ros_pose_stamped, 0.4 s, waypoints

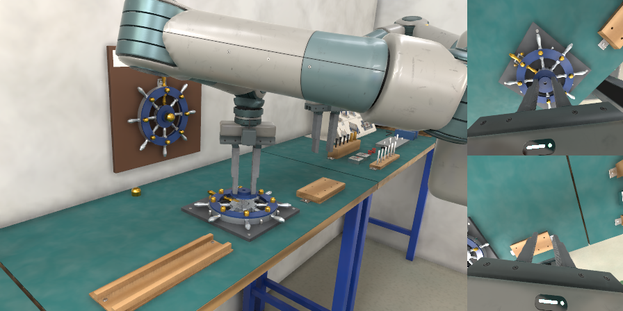R 498 -181 891, 0 0 -100, -47 -88 0, 40. L 512 165 846, 0 0 -100, -68 -73 0, 33. Base. Camera -37 809 1186, 65 -71 -29, -73 -68 4
right_pose: {position: {x: 0.4981, y: -0.1813, z: 0.8914}, orientation: {x: -0.971, y: 0.240, z: 0.001, w: 0.002}}
right_gripper: {position: 0.0400}
left_pose: {position: {x: 0.5116, y: 0.1651, z: 0.8456}, orientation: {x: 0.931, y: -0.364, z: 0.001, w: 0.000}}
left_gripper: {position: 0.0332}
base: {forward: 0.0000, left: 0.0000, turn_left: 0.000}

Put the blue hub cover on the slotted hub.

right_pose: {position: {x: 0.4980, y: -0.1812, z: 0.8914}, orientation: {x: -0.971, y: 0.240, z: 0.001, w: 0.001}}
left_pose: {position: {x: 0.5124, y: 0.1654, z: 0.8276}, orientation: {x: 0.931, y: -0.364, z: 0.002, w: 0.000}}
left_gripper: {position: 0.0003}
base: {forward: 0.0001, left: 0.0000, turn_left: 0.000}
